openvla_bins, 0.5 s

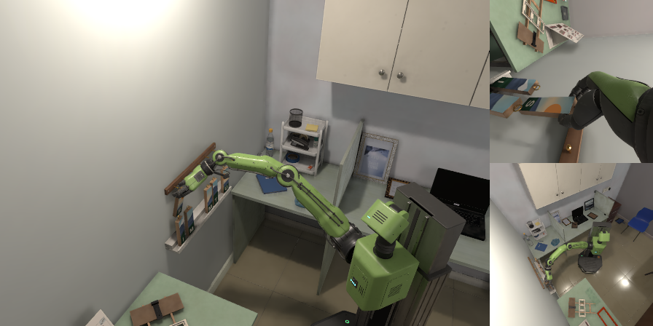R -270 116 1627, -72 36 59, -37 52 -77, 44, tips 24 26 124, 21 82 125, 4 89 125, -10 38 59. Base. Camera 2050, 1 -82 -57

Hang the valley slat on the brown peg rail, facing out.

117 128 134 145 109 152 78 128 128 128 128 128 128 128 128 128 128 128 128 128 128 128
